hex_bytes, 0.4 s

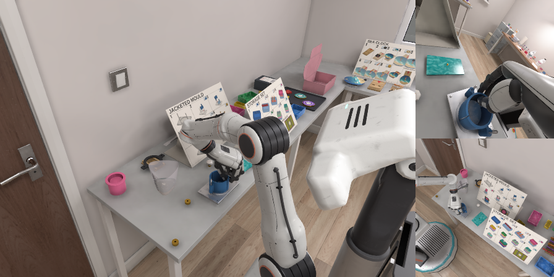R 97 813 915, 7 100 1, 100 -7 4, 2, tips 22 52 176, 34 76 178, 9 76 178, -14 61 79, -31 59 72. Base. Camera 879, 0 56 83, 100 -1 0

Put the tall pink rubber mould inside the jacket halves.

80080A75C800800800D2A7F878A8017FF8867FF7FF8968008047D786C8057DF85E800800800
